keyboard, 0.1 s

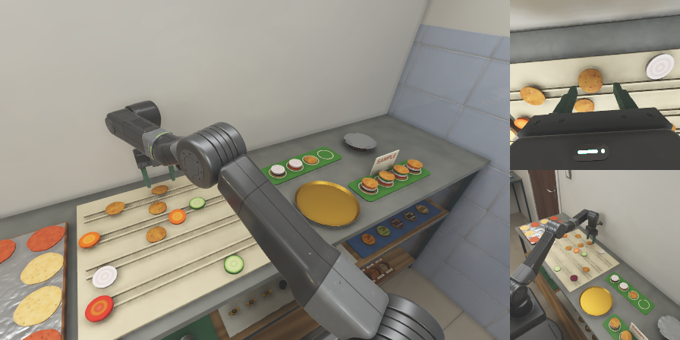R -297 545 658, 5 100 -8, 87 0 49, 68. Base. Camera 601, 2 60 80, 100 -3 0

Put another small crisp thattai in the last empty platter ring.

> a2 f2
